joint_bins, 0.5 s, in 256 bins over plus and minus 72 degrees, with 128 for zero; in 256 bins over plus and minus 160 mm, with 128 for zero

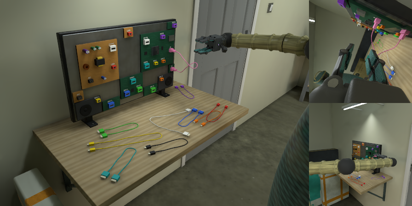R joints 109 52 60 60 17 -86 -11, 879 -378 292, -2 100 -2, 7 -2 -100, 47. Torso joints 550. Camera 14 575 589, 71 -54 -45, -60 -80 1

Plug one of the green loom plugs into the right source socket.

146 144 121 167 100 151 115 107 129
